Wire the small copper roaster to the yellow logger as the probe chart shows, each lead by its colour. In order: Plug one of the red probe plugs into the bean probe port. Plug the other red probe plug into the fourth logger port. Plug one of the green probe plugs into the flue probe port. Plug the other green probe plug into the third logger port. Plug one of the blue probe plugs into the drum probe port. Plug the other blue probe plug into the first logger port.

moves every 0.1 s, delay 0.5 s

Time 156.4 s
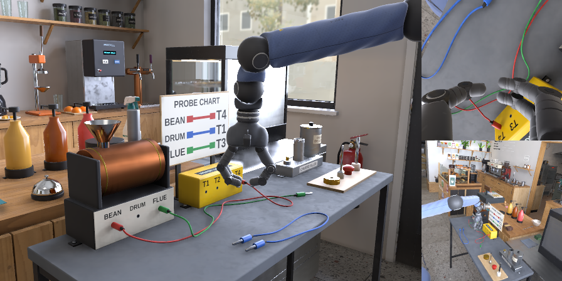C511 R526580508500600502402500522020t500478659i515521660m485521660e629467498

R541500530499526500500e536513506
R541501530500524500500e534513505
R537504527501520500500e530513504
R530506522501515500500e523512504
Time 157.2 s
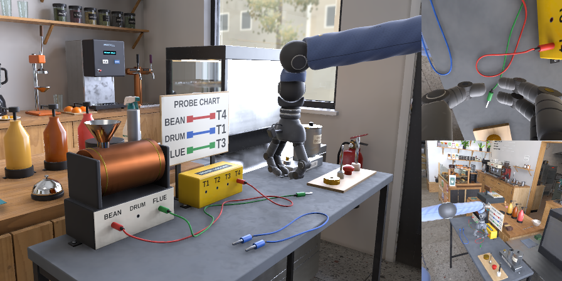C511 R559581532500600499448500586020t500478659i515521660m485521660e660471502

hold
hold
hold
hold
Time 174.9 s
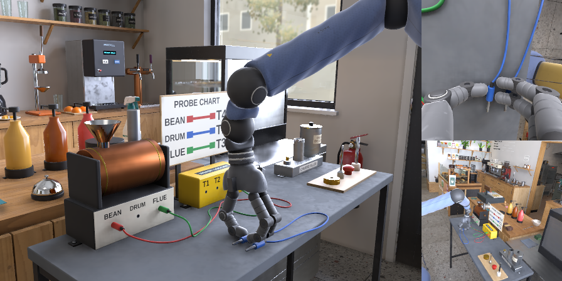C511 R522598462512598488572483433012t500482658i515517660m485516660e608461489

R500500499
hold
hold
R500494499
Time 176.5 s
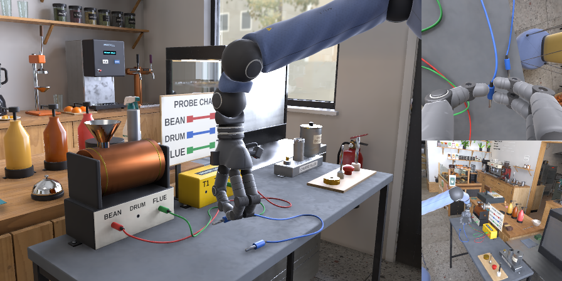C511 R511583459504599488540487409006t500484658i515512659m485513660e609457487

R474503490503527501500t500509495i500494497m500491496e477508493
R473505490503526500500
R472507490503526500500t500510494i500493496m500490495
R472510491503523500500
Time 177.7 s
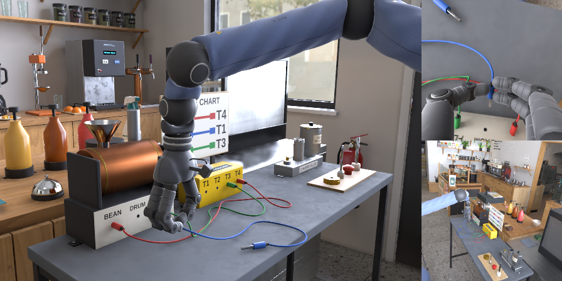C511 R479588452498600502442500419004t500485659i515510660m485513661e582468480

Rt500515490i500489494m500486492
hold
R500499499t500517489i500488493m500485492
hold
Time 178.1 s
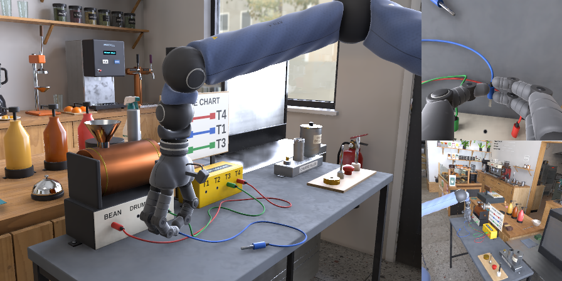C511 R478589452497600502441500420004t500484659i515509660m485513661e580470480

hold
R493498503502502503500m500484491e498499499
R487497508504505506500
R482496512506506507500
R481497513506506507500
R482498512505504506500
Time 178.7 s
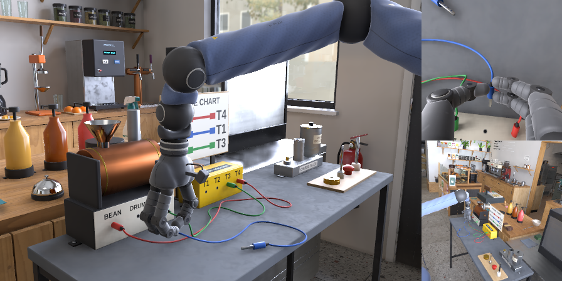C511 R478589452497600502441500419004t500485660i515509660m485513661e580470480

R487498510503503504500
R493498505
hold
hold
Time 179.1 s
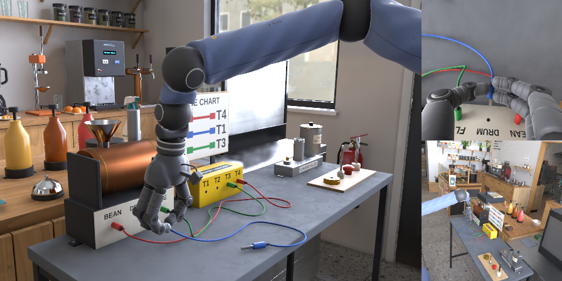C511 R472589456490599509436500424004t500485660i515509660m485513661e580469479

hold
R499499499
R498499500
R497499501
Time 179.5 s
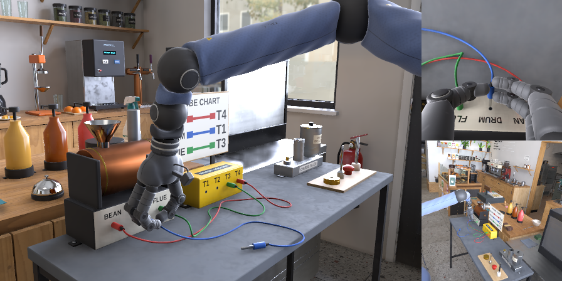C511 R467589460486598513433500426004t500485660i515509660m485513661e579470479

R496499502
R496499502
R496498502
R500499499
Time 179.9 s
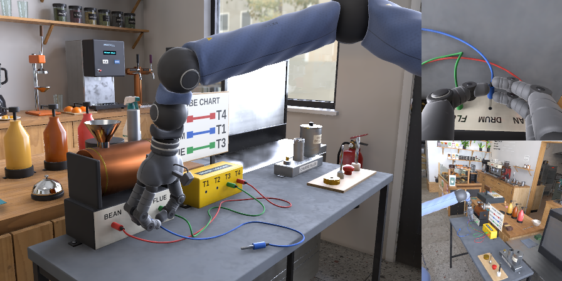C511 R467589460486598513433500426004t500485660i515509660m485513661e579470479

hold
hold
R500498498
hold
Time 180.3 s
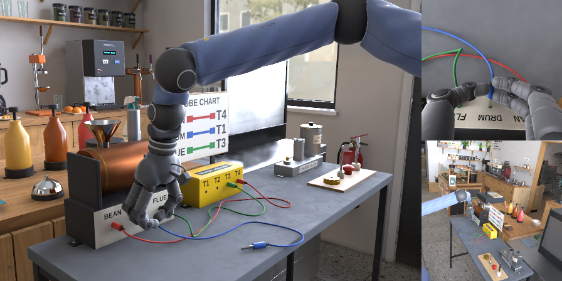C511 R466589462486598513433500426004t500485660i515509660m485513661e578471479

hold
hold
hold
R499499499
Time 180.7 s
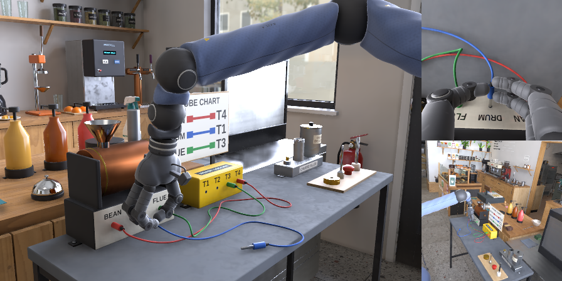C511 R466589462486598513433500426004t500485660i515509660m485513661e578471479

R497499501
R496499502
R497499502
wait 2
R499499499500499500500
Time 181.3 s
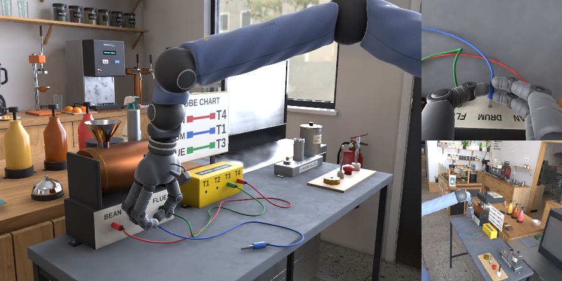C511 R466589462486598513433500426004t500485660i515509660m485513661e578471479

R496499502499499498500t500520486i500485490m500481489
R493499505497498496500t500521485
R491499506496498495500
R490499507496498495500i500484490
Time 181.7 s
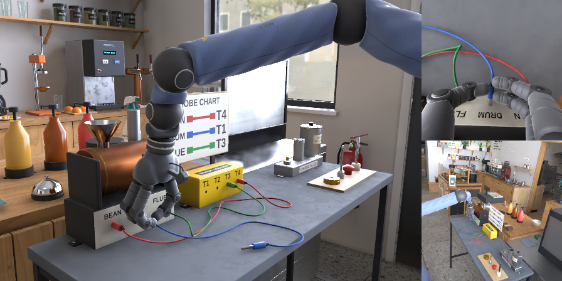C511 R465588463486598513433500426004t500485660i515509660m485513661e577471479

R491499506
R491498506
R492499505
R494499504
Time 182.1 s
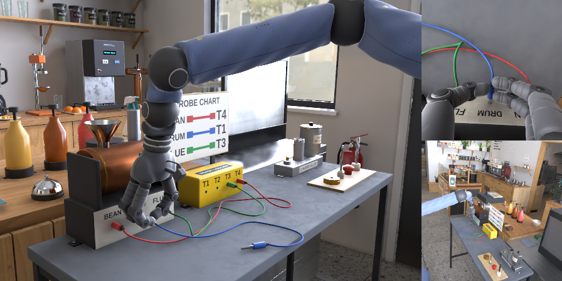C511 R463588464489599510435500424004t500485660i515509660m485513661e576471478

R495498503
R494499504
hold
hold
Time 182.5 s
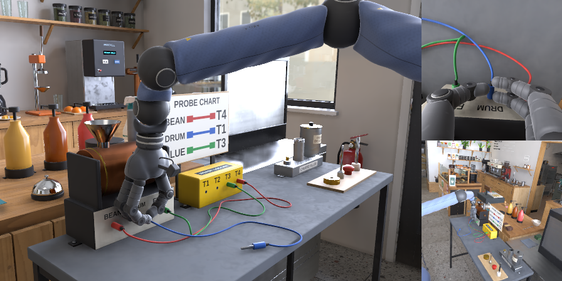C511 R461588466492599507435500424004t500485660i515509660m485513661e572473476

hold
R496498502
R499498500
R500498498
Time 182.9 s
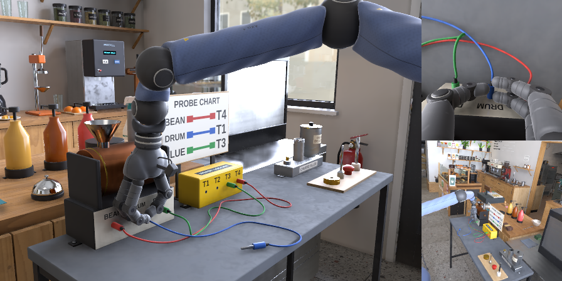C511 R460588466493600507436500424004t500485660i515509661m485513661e571473475

R502498497
hold
hold
Rm500481489
Rt500515490i500491493m500487492
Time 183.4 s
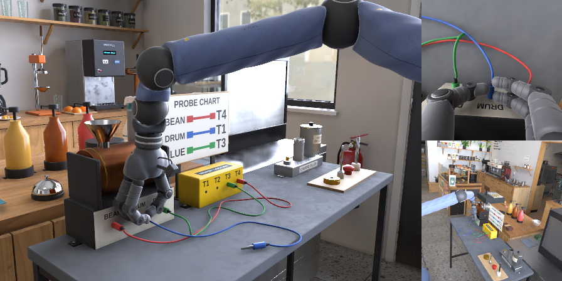C511 R460588466492599507435500424004t500485660i515509661m485513661e571473475

Rt500503495i500502497m500499496
Rt500495498i500511499m500507498
Rt500493499i500512500m500508499
Rt500492501i500510501m500508501
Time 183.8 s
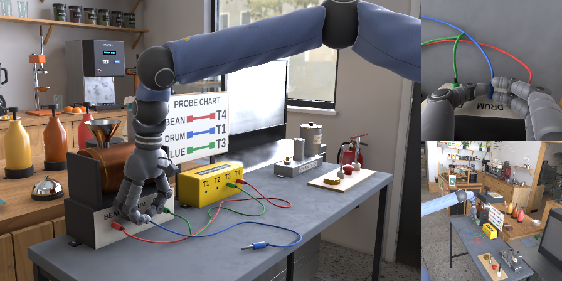C511 R460588466492599507435500424004t500485660i515509661m485512661e572473476

Rt500496501i500504501m500504501
R500500499t500499500m500501500
R501499498t500501500
R504493495i500499500
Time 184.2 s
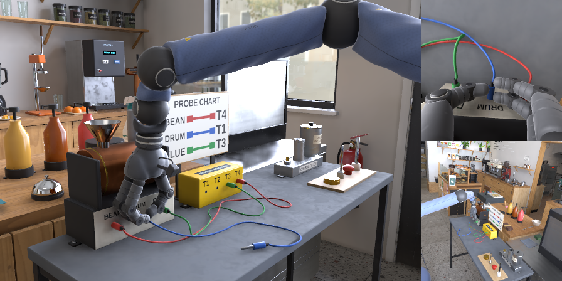C511 R461588466492599507436500424014t500481658i515517659m485517659e572473476

R509486492500499500500e506491500
R518480489500495500500e515485503
R528478487499491499500e522483507
R537485489499483499500
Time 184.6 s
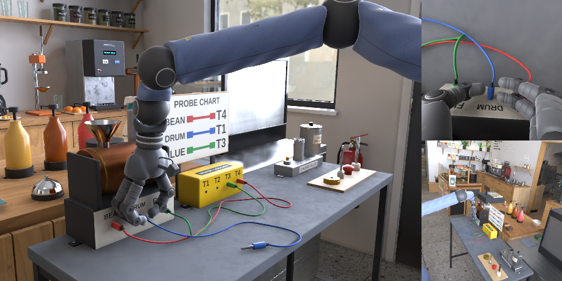C511 R461588466492599507436500423021t500477659i515521660m485521660e572473476

R542492492499476498500
R543498495499472498500
R539499496499471497500e529490511
R537500496500471497500e526489508
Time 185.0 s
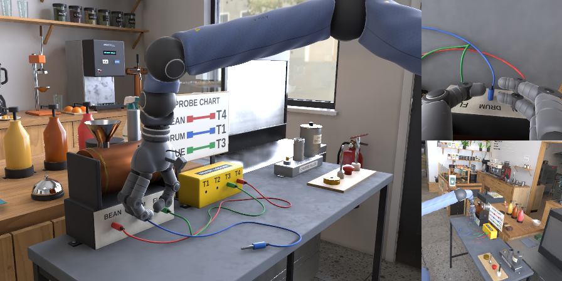C511 R466582463492599506439500421020t500478659i515521660m485521660e576469476

R535499496500472497500e524490506
R533498496500472498500e523491506
R534499497500472497500e522491505
R534499496500472497500e521490504
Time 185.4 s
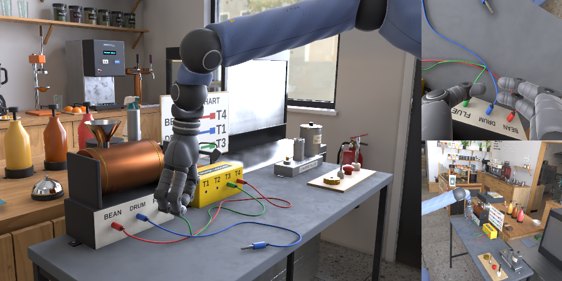C511 R483580460492600502470500405020t500478659i515520660m485521660e590463482

R535500495500472497500e522491503
R537501496501472498500e523491503
R539502496501472498500
R539503495501475498500
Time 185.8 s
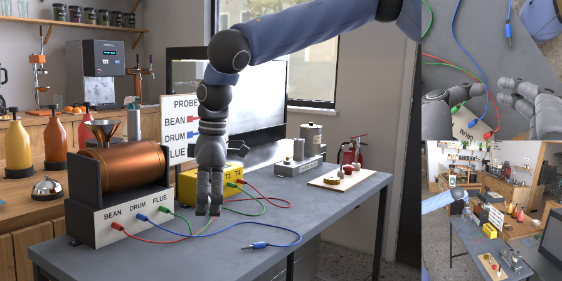C511 R500580458495600500517500401020t500478659i515520660m485521660e604456485

R536506495501480498500
R527510496501487499500
R517512498501493499500
R508509498
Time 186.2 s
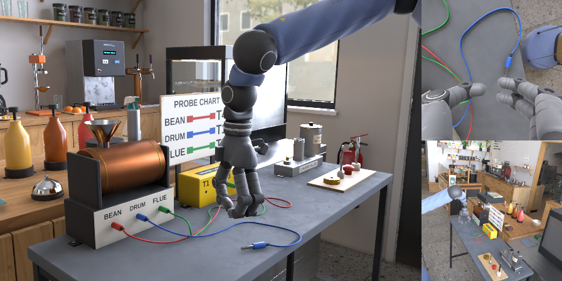C511 R516581456498600499555500417020t500478659i515520660m485521660e615451486

R503504499
hold
R501499499500500500500
hold
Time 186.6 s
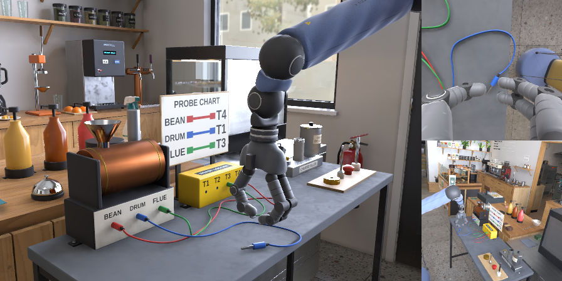C511 R528585455499600500572500430020t500478659i515520660m485521660e622451488

hold
R499499498
hold
hold
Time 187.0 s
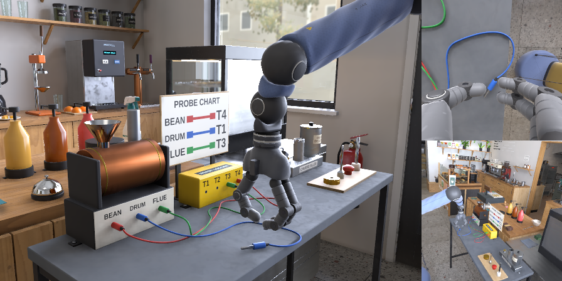C511 R529586455500600500572500431020t500478659i515520660m485521660e622452488

hold
R501497497500503500500e501499499
R501496496500507500500
R500496495500512500500
R500498495500516500500
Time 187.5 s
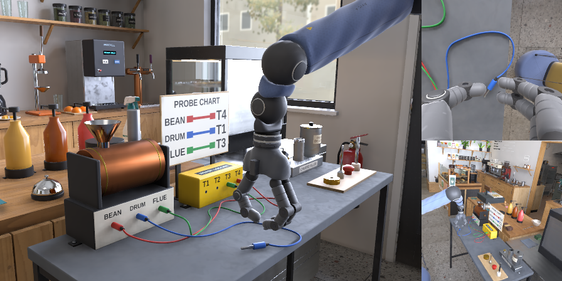C511 R529586455500600500572500431020t500478659i515520660m485521660e622452488

R500499496500518500500
R500500496500517500500
R500500496500514500500e499503502
R500501496500510500500
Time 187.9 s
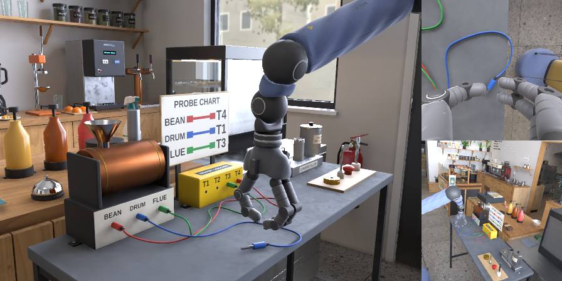C511 R529586454500600500569500427020t500478659i515520660m485521660e622451488

R500500497500506500500
R500500497
hold
hold
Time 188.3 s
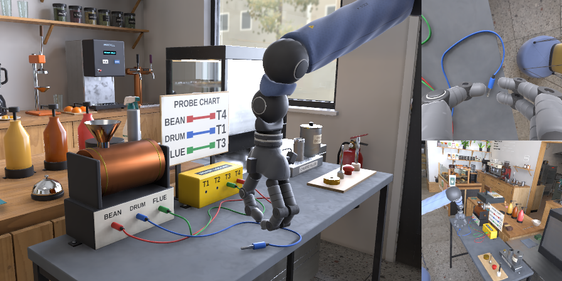C511 R529585453500600500549500413020t500478659i515520660m485521660e622453489

hold
hold
hold
R500509499
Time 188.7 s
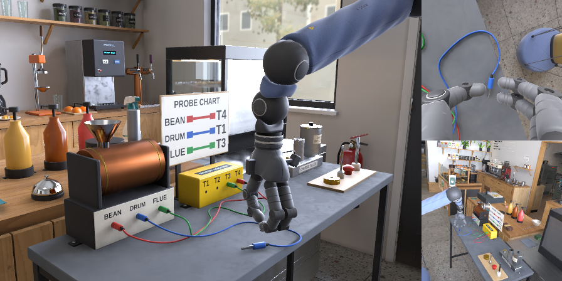C511 R529586452500600500540500408020t500478659i515520660m485521660e621454489

R500519499
R501524499
R500523499e492515506
R500519499e493512504
R500514499
hold
R500501498
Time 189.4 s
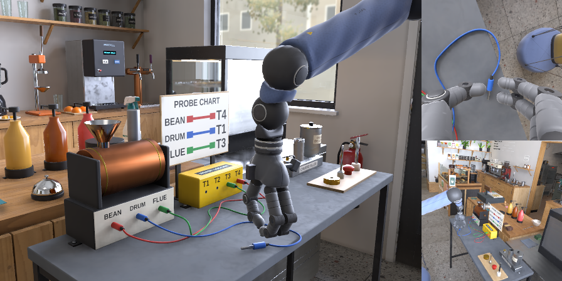C511 R529590452500600500540500408020t500478659i515520660m485521660e620456490

hold
hold
Rt500503500i500497500m500496500
Rt500504500i500496500
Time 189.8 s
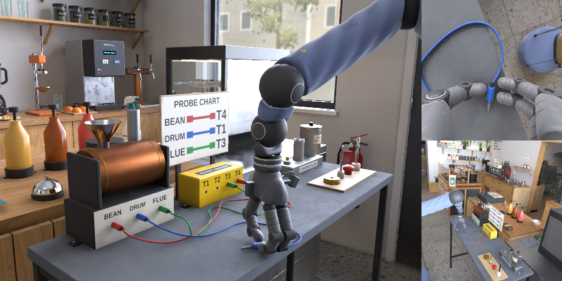C511 R529599452500600500540500408020t500478659i515520660m485521660e617461492

R500500499t500504500m500496500
Rt500503501i500496501m500496501
Rt500503501i500496501m500496501
Rt500500501m500496500
Rt500506496i500495497m500494497
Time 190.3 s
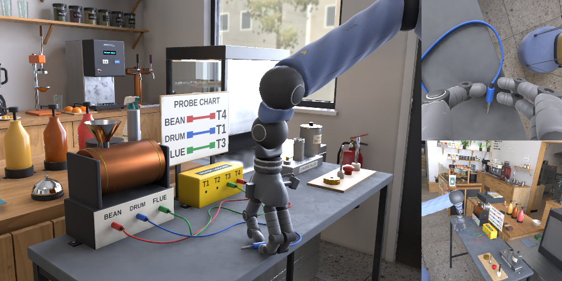C511 R529599452500600500540500408019t500479658i515519660m485520660e617461492

Rt500513492i500489494m500489494
Rt500515491i500488493m500488493
Rt500512493i500490495m500489494
Rt500510495i500491496m500490495
